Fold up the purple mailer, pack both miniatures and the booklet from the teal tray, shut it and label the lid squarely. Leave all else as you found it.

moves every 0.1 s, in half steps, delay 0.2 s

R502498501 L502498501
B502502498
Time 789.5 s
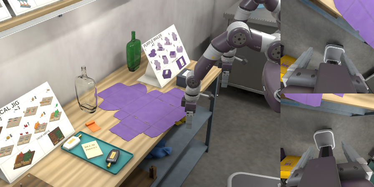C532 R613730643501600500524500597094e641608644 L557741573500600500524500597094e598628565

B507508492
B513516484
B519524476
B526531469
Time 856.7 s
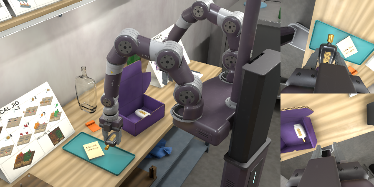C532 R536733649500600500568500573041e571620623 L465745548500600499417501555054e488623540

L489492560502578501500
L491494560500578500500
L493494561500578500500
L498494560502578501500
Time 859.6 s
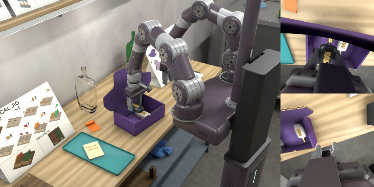C532 R536733649500600500568500573041e571620623 L491751611501600500568500573054e509634582

L501568496501502503500
L501558496
L501544498
L501530498500500500500
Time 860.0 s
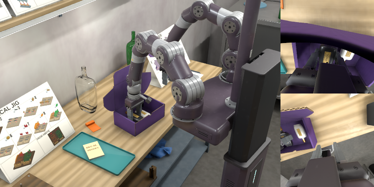C532 R536733649500600500568500573041e571620623 L491767611500600500569500573054e506646586

L503516499
L503504499500500500513
hold
hold
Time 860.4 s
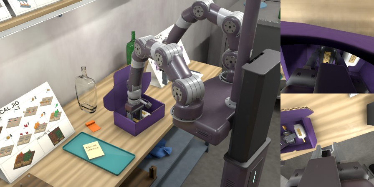C532 R536733649500600500568500573041e571620623 L491771611500600500569500573065e505650587

L501498498
L501490498
L501452498
L499412497
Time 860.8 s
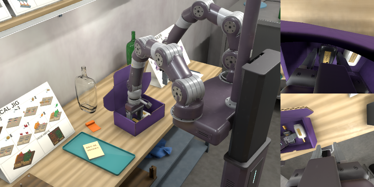C532 R536733649500600500568500573041e571620623 L491771611500600500569500573067e506650587

L494400492
L486410479
L461434450500504500500
L437458423500508500500
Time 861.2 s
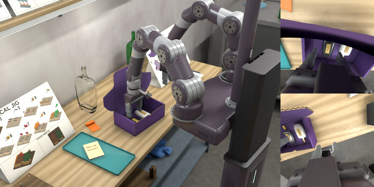C532 R536733649500600500568500573041e571620623 L488750608499600500569500572067e507633581

L422476403498510499500
L416484395498510499500
L415486393498510499500
L413490392497512501512
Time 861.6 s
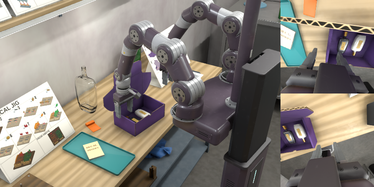C532 R536733649500600500568500573041e571620623 L473745590500600501574499568067e498627567

L412502396497520501500
L408516399497530501525
L406526400497536501500
L412528409497536501500
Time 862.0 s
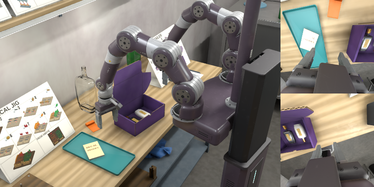C532 R536733649500600500568500573041e571620623 L453746568501600501583499556094e486629552

L445518442499524504500
L483506480499508504500
L499498497
hold
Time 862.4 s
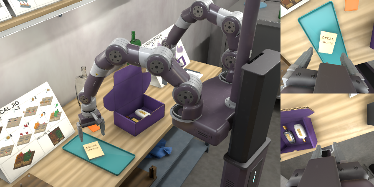C532 R536733649500600500568500573041e571620623 L441750556500600500592499540094e479636544

L500502500
L498534499
L497564501
L497574501
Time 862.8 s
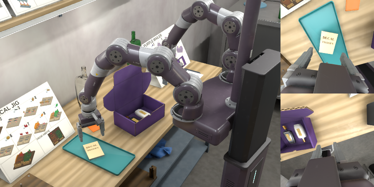C532 R536733649500600500568500573041e571620623 L440753556500600500591500540094e478638545

L499568502
L502558501
L502546501
L503528499
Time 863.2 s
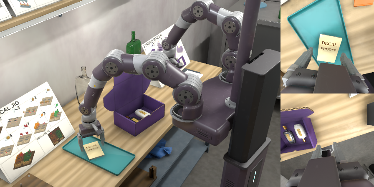C532 R536733649500600500568500573041e571620623 L439768556500600500591500540094e474651546

hold
hold
hold
hold
L502498501500502500460
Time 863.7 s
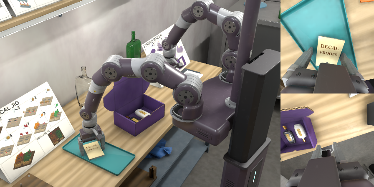C532 R536733649500600500568500573041e571620623 L439772556500600500591500540094e473654546

L502498501500502500460
L503498499500500500460
L503498499500500500490
L502498501500500500490
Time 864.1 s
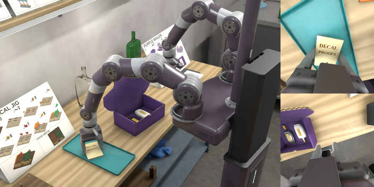C532 R536733649500600500568500573041e571620623 L439772556500600500592500540074e473655546

L502498501500500500490
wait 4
L503458499
L502420501
L504404501
L508408502
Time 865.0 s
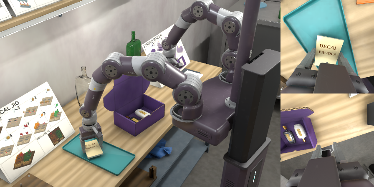C532 R536733649500600500568500573041e571620623 L439764556499600500592500540074e475647546

L515422511498510499500
L527438521498526499500
L541458534501548498500
L555474545501566498500
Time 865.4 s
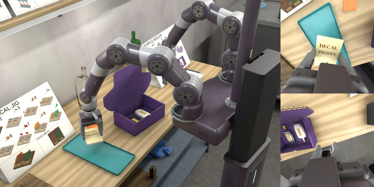C532 R536733649500600500568500573041e571620623 L443746560499600499596501527074e481633546

L563486552500576500500
L566492557500576500500
L570494564501564498500
L573496574501548498500
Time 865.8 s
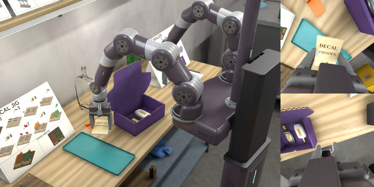C532 R536733649500600500568500573041e571620623 L455744570499600499598501478074e488628553

L577498581501534498500
L577500588501526498500
L578500590501522498500
L578500592503520499500
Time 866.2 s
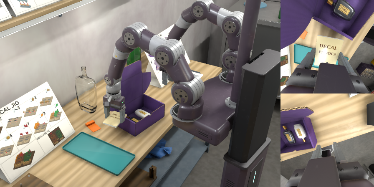C532 R536733649500600500568500573041e571620623 L473744589499600499586500450074e497626565

L576500591503520499500
L576502591503520499500
L576502590503520499500
L571500586502518501500
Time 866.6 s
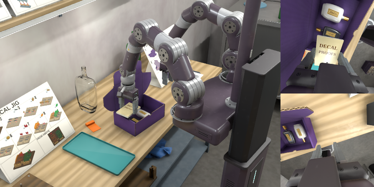C532 R536733649500600500568500573041e571620623 L487745606499600499579500439074e508628577

L546500553503510499500
L517500518503504499500
hold
hold
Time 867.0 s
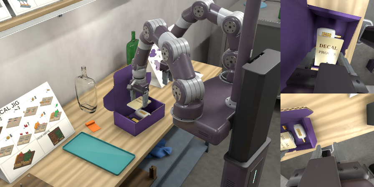C532 R536733649500600500568500573041e571620623 L497745618499600500573500432074e515630584

hold
hold
hold
hold
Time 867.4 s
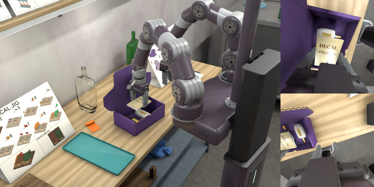C532 R536733649500600500568500573041e571620623 L497745618500600500573500432074e515630584

hold
L501536498
L501572498
L499578497500500500500
L499568497
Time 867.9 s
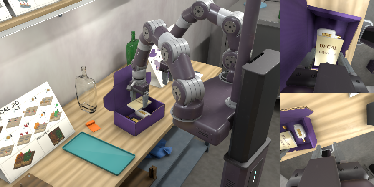C532 R536733649500600500568500573041e571620623 L497751618500600499573500432074e513636586

L501554498
L503536499
L503518497
L501504498502500501513
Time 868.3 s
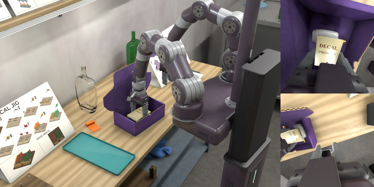C532 R536733649500600500568500573041e571620623 L497765618500600499573499432074e511647590

hold
hold
hold
L501492498
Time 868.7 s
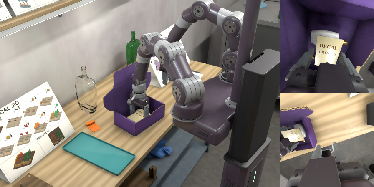C532 R536733649500600500568500573041e571620623 L497766618500600500573500432087e511647590

L501458498
L499422496
L492412487
R501496498500496500500 L481416473
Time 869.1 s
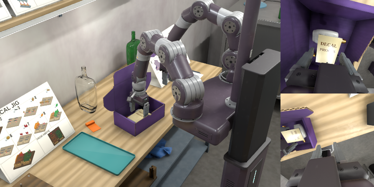C532 R536733649500600500568500573041e571620623 L496755618499600500573501432087e512640587

R499494504500470500500 L465430451
R496490511500444500500 L448440433498500499489
R496488513502434501500 L439450422
R496488513502432501500 L434456418498500499482
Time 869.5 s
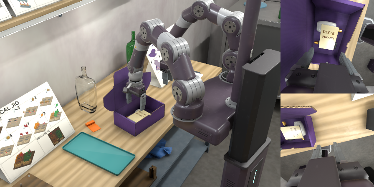C532 R536732651500600500545500590041e571620624 L487741606500600501573501432076e510626577

R494488513500430500500 L432460417
R491488516500430500500 L430462417497500501484
R485488520502432501500 L428464422
R476488528502432501500 L428468435498498499496
